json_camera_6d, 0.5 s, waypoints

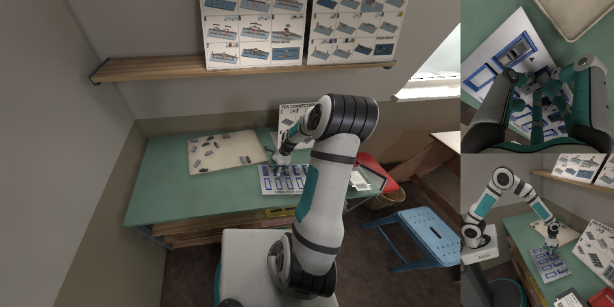R 278 92 920, -5 66 75, 100 -1 8, 18, tips 0 -20 147, 25 -8 108, 8 13 146, -9 12 146, -25 -9 108. Base. Camera 794, 0 -64 -77
{"arm": {"position": [0.278, 0.092, 0.920], "rotation": [-0.060, -0.749, 0.660, 0.997, -0.013, 0.076], "gripper": 0.018, "thumb": [0.000, -0.020, 0.147], "index": [0.025, -0.008, 0.108], "middle": [0.008, 0.013, 0.146], "ring": [-0.009, 0.012, 0.146], "little": [-0.025, -0.009, 0.108]}, "base": [0.000, 0.000, 0.000]}

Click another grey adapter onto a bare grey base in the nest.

{"arm": {"position": [0.278, 0.092, 0.921], "rotation": [-0.059, -0.748, 0.661, 0.997, -0.013, 0.075], "gripper": 0.015, "thumb": [0.000, -0.010, 0.144], "index": [0.025, -0.008, 0.108], "middle": [0.014, 0.012, 0.147], "ring": [-0.012, 0.011, 0.146], "little": [-0.026, -0.008, 0.109]}, "base": [0.000, 0.000, 0.000]}
